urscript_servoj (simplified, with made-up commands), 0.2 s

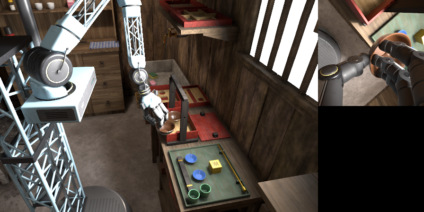R joints -49 47 -22 141 16 -16 51, 482 125 186, 32 -20 -93, 79 -48 38, 0, tips 0 -13 175, 30 22 178, 0 8 177, -30 23 178. Torso joints 739. Base. Camera 449 -827 937, 4 83 -56, 100 -5 -1
servoj([-0.8561, 0.8266, -0.3774, 2.4654, 0.2789, -0.2824, 0.8818])
rq_move(255)
set_thumb([0.000, -0.013, 0.175])
set_index([0.030, 0.022, 0.178])
set_middle([0.000, 0.008, 0.177])
set_ring([-0.030, 0.023, 0.178])
set_torso([0.739])
set_base([0.000, 0.000, 0.0000])

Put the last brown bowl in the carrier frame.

servoj([-0.9917, 0.8517, -0.4022, 2.3915, 0.4984, -0.1622, 0.8627])
set_thumb([0.000, 0.002, 0.168])
set_index([0.030, 0.012, 0.175])
set_middle([0.000, 0.001, 0.174])
set_ring([-0.030, 0.013, 0.175])
set_base([0.000, 0.000, -0.0002])
